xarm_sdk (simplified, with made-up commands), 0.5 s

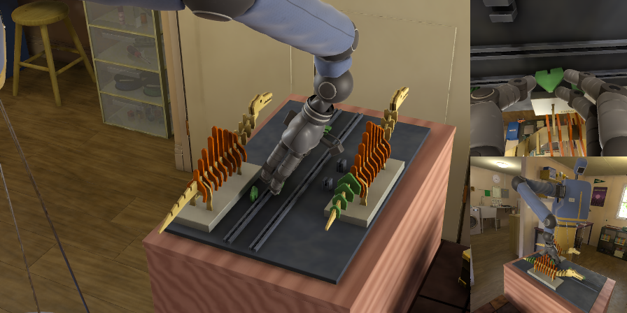R 694 -293 43, -35 26 -90, -74 -66 10, 36, tips 0 -31 176, 15 33 178, -15 22 176. Base. Camera 284 -1552 927, 20 82 -53, 96 -27 -5
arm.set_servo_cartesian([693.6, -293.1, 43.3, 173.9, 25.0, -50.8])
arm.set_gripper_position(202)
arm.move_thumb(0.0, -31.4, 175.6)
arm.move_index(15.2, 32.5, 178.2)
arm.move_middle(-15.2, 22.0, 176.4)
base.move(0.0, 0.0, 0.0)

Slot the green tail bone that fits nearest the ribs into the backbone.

arm.set_servo_cartesian([676.6, -296.8, 105.1, 173.8, 25.3, -44.8])
arm.set_gripper_position(120)
arm.move_thumb(0.0, -24.0, 173.7)
arm.move_index(15.2, 24.2, 176.1)
arm.move_middle(-15.2, 22.2, 175.9)
